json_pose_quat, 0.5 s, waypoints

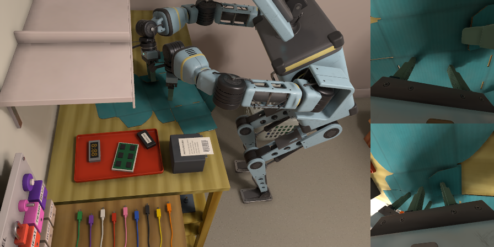R 660 -50 37, -10 40 -91, 24 -88 -41, 40. L 580 15 15, 1 0 -100, -9 -100 0, 80. Base. Camera 690 1017 936, -13 -66 -74, -99 9 9
{"right": {"position": [0.660, -0.050, 0.037], "rotation": [0.211, -0.969, -0.129, 0.025], "gripper": 0.040}, "left": {"position": [0.580, 0.015, 0.015], "rotation": [0.001, 0.999, -0.047, 0.005], "gripper": 0.080}, "base": [0.000, 0.000, 0.000]}

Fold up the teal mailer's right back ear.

{"right": {"position": [0.646, -0.063, 0.059], "rotation": [0.213, -0.968, -0.128, 0.026]}, "left": {"position": [0.578, 0.015, 0.004], "rotation": [0.002, 0.999, -0.050, 0.002]}}
